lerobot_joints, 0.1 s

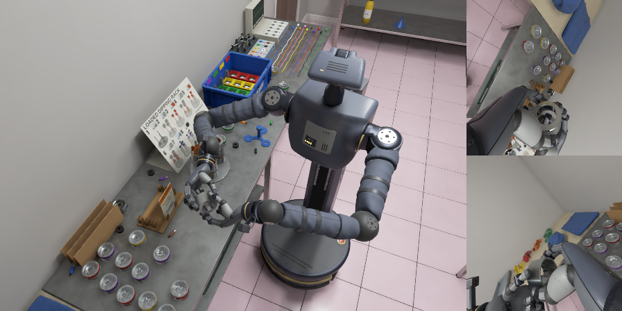R joints 51 54 -38 117 43 -45 121, 616 -160 388, 45 88 -18, 88 -47 -12, 56, tips 15 11 125, 24 81 125, 6 83 125, -10 43 56, -22 42 51. L joints 78 14 -62 76 94 -52 131, 618 -149 384, -2 -99 11, -38 11 92, 69, tips 15 -5 125, 24 -89 126, 7 -89 125, -10 -40 65, -21 -40 59. Torso joints 725. Base. Camera 1060 316 1305, -53 -42 -74, -59 81 -4
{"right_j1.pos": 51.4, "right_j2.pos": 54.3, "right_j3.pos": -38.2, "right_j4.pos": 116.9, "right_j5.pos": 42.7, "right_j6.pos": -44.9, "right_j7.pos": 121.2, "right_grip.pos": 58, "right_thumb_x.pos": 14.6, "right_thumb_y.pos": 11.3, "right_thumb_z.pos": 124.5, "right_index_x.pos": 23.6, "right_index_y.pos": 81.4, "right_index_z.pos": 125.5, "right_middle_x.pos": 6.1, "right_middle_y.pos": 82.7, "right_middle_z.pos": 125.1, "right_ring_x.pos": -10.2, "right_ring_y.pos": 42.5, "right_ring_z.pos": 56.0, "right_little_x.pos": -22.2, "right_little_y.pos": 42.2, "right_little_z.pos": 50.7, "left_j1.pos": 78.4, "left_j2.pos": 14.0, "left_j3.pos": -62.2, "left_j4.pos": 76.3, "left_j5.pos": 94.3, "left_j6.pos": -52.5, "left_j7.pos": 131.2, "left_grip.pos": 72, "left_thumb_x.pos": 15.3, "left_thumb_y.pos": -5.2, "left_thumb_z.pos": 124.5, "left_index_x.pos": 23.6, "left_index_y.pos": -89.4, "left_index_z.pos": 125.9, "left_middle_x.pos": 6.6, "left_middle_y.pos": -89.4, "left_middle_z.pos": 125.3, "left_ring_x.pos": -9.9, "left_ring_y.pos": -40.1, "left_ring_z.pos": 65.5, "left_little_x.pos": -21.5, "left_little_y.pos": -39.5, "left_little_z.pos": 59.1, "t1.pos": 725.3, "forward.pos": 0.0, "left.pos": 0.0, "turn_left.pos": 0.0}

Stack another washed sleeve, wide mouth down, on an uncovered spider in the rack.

{"right_j1.pos": 51.4, "right_j2.pos": 54.3, "right_j3.pos": -38.2, "right_j4.pos": 117.1, "right_j5.pos": 42.7, "right_j6.pos": -45.0, "right_j7.pos": 121.3, "right_grip.pos": 43, "right_thumb_x.pos": 20.5, "right_thumb_y.pos": 44.4, "right_thumb_z.pos": 117.5, "right_index_x.pos": 22.0, "right_index_y.pos": 63.9, "right_index_z.pos": 123.2, "right_middle_x.pos": 6.0, "right_middle_y.pos": 66.2, "right_middle_z.pos": 121.2, "right_ring_x.pos": -10.6, "right_ring_y.pos": 42.0, "right_ring_z.pos": 56.7, "right_little_x.pos": -21.8, "right_little_y.pos": 42.3, "right_little_z.pos": 50.8, "left_j1.pos": 78.5, "left_j2.pos": 14.1, "left_j3.pos": -62.1, "left_j4.pos": 76.4, "left_j5.pos": 94.3, "left_j6.pos": -52.5, "left_j7.pos": 131.2, "left_grip.pos": 69, "left_thumb_x.pos": 15.3, "left_thumb_y.pos": -8.2, "left_thumb_z.pos": 124.5, "left_index_x.pos": 23.6, "left_index_y.pos": -86.4, "left_index_z.pos": 125.9, "left_middle_x.pos": 6.6, "left_middle_y.pos": -84.4, "left_middle_z.pos": 125.3, "left_ring_x.pos": -9.9, "left_ring_y.pos": -40.2, "left_ring_z.pos": 65.9, "left_little_x.pos": -21.4, "left_little_y.pos": -39.6, "left_little_z.pos": 59.4, "t1.pos": 725.4, "forward.pos": -0.1, "left.pos": 0.0, "turn_left.pos": 0.0}
